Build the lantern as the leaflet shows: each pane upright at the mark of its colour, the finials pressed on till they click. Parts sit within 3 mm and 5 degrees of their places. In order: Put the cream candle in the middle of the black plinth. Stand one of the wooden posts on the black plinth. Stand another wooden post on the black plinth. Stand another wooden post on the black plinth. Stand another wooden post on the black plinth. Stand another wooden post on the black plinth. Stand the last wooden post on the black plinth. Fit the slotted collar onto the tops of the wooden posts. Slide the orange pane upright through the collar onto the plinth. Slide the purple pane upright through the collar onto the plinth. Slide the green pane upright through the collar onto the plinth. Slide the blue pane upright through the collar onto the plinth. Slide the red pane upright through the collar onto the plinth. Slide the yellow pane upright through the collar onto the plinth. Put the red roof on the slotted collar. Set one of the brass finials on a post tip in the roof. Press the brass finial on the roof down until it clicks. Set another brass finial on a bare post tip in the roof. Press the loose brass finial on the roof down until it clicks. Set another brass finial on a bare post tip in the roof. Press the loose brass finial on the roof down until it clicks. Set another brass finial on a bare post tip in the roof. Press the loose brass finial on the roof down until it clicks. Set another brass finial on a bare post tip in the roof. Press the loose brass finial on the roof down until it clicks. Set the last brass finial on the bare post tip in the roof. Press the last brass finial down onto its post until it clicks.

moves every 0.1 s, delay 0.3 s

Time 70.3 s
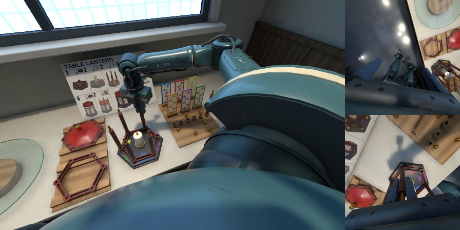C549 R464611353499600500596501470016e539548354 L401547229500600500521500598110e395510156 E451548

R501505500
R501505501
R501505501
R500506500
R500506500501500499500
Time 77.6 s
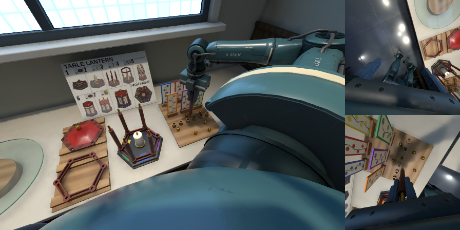C549 R515603362500600501586500450016e584539336 L401547229500600500521500598110e395509156 E451548

R455494473500491500500e462502523
R456496474500492500500e459498522
R461502477500494501500e462502516
R470510482500495501500e470507511
R482517488500496500500e479506507
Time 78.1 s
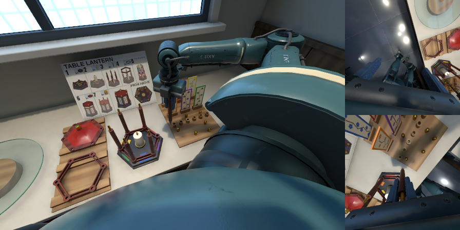C549 R491600347500600501594500465016e564541348 L401547229500600500521500598110e395510156 E451548

R493520495
R498515499
hold
hold
hold
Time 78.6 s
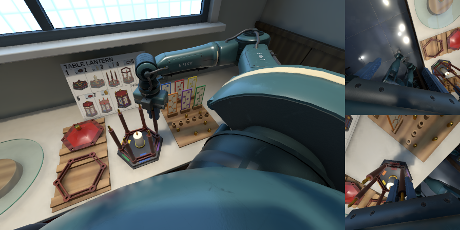C549 R480606340500600502596500471016e555544351 L401547229500600500521500598110e395509156 E451548

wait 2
R501502501500500501500
R501503501
R501504500
R501505500
R501506500
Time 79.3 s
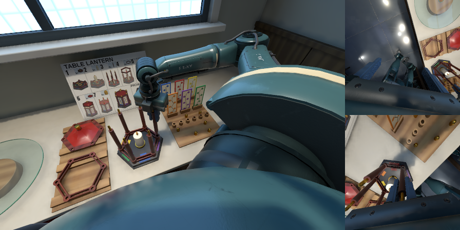C549 R480608341499600502596501471016e555544351 L401547229500600500521500598110e395509156 E451548

R500506500
R500506500
R500505500
R500505501
R500506501
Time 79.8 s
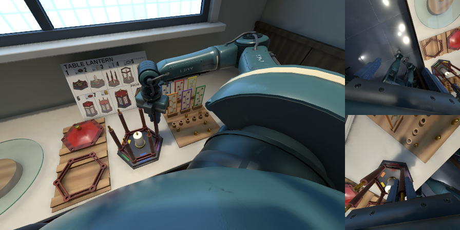C549 R481611340499600501596501471016e555545351 L401547229500600500521500598110e395509156 E451548

R500506501
R500506501
R500506501
R500506501
R501505501
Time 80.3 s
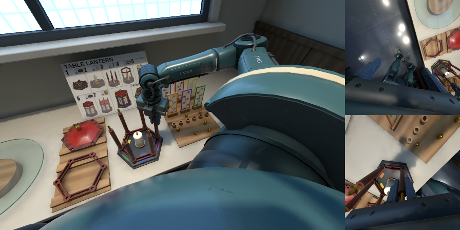C549 R481614341499600501596501471016e555546351 L401547229500600500521500598110e395509156 E451548

R501505501
hold
hold
R500500500
hold
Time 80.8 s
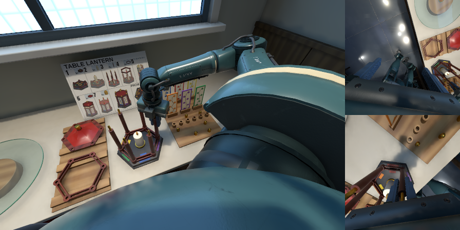C549 R481616341499600501596501471016e555546351 L401547229500600500521500598110e395509156 E451548

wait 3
R500500501500500500500
R500500501500500500518 L499500497500499500500
L496500487500495500500
R500496500 L493500477500490500500
R500485499 L490500470500486500500
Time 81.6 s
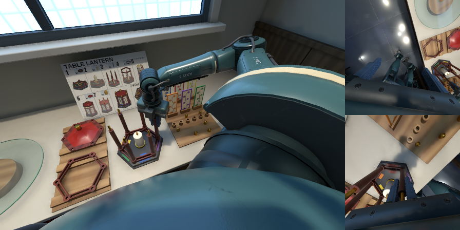C549 R481616341499600501596501471016e555546351 L401547229500600500521500598110e395510156 E451548

R499472499 L489500468500485500500
R499461500500499500500 L490500469500487500500
R494456498500496500500 L493500476499490500500
R482456492500490500500 L496500488
R469462487499485499500
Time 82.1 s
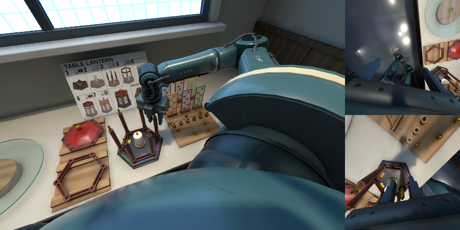C549 R481608341499600501596501471034e556544351 L396547216500600501500499600110e399520144 E451548

R458473482499483499500e452490509 L500501500500500500500e500500501
R453483479500482500500 L500501500e502498498
R451491477500482500500 Le501499499
R451497477500481500500
R451502478500481500500
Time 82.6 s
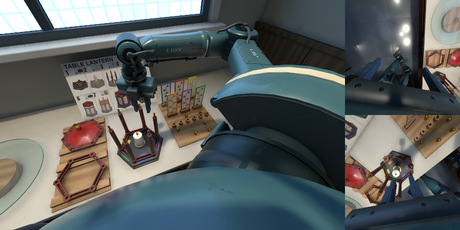C549 R467589334500600501600500494034e537539354 L395547211500600500494500600110e400522142 E451548

R453506479500481500500
R455512480500481500500
R457519481500481501500
R461528483500481501500
R466536485500481501500
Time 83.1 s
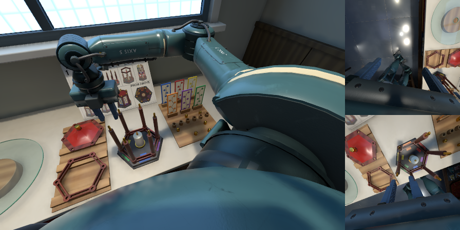C549 R442589322501600501596499528034e509539350 L395547211500600500494500600110e400522142 E451548

R473544488500481500500
R479549490500482500500
R485552493500483501500
R490550496500484501500
R495546499501486501500
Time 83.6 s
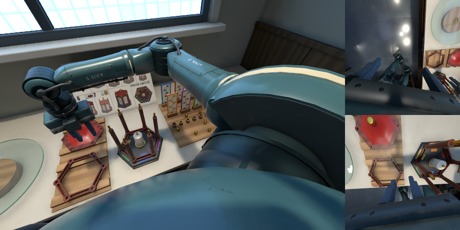C549 R423606314501600500580499559034e492549342 L395547211500600500494500600110e400522142 E451548

R498539500501489501500
R500530500500492500500
R500521500500495500500
R500510500
hold
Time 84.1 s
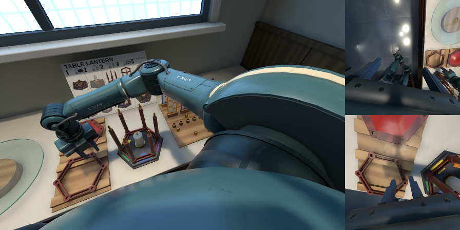C549 R419629312500600501563499578034e488559337 L395547211500600500494500600110e400522142 E451548

hold
hold
R499507500
R499514499499500501500
R500518499
R500517500
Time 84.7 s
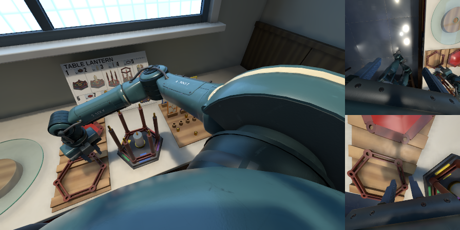C549 R419633312500600501561499579034e488561336 L395547211500600500494500600110e400522142 E451548

R500515500
R500512500
hold
R500502500
hold
